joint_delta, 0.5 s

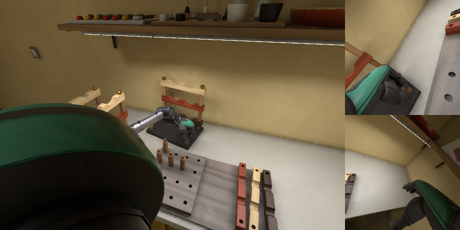R joints 73 28 -42 112 48 -116 54, 460 -97 424, 0 1 -100, 100 0 0, 96, tips 15 -12 123, 21 106 124, 4 106 125, -13 107 122, -28 104 102. L joints 8 53 1 67 71 -48 -31, 477 562 56, 6 1 -100, -100 6 -6, 3, tips 15 -34 124, 24 -52 125, 6 -53 124, -10 -43 56, -22 -41 51. Torso joints 387. Base. Head 56 33. Camera 53 68 617, 47 70 -54, 82 -57 -1

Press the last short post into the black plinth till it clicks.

R500501502501501499500500 L491514505525496480527497t502485496i498507497m500506499r500500500l500500500 B500500500
